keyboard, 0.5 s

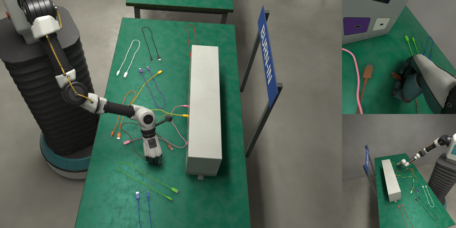R -27 1350 695, 0 100 0, 32 0 -95, 10, tips 17 29 106, 18 64 106, 6 43 74, -10 40 66, -21 39 60. Base. Camera 1344, 3 82 57, 100 -3 0

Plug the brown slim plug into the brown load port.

> x7 thumb 0 8 0 index 1 -10 -1
